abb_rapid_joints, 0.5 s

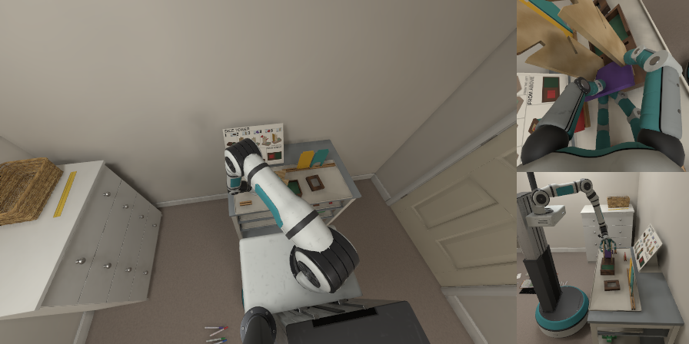R joints -28 76 89 -68 62 -8, 550 34 111, 22 -81 -54, 0 55 -83, 6, tips 0 -6 145, 57 -18 147, 8 11 147, -7 11 147, -57 -18 147. Torso joints 914. Base. Camera 15 178 1050, 57 -9 -82, -15 -99 0
MoveAbsJ [-28.5,76.0,89.0,-67.9,61.8,-8.5], vmax, fine, tool0;
g_MoveTo 5.6;
Set_thumb [0.0,-6.4,145.5];
Set_index [56.6,-18.2,146.9];
Set_middle [7.6,10.8,146.7];
Set_ring [-7.0,10.8,147.2];
Set_little [-56.8,-18.4,147.1];
Set_torso [914.3];
Set_base [0.0,0.0,0.0];

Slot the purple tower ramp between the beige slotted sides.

MoveAbsJ [-27.9,76.4,89.2,-68.8,61.4,-7.9], vmax, fine, tool0;
g_MoveTo 0.0;
Set_thumb [0.0,2.6,140.4];
Set_index [56.3,-18.0,146.9];
Set_middle [5.7,3.4,143.3];
Set_ring [-5.0,3.6,143.6];
Set_little [-57.4,-18.6,147.2];
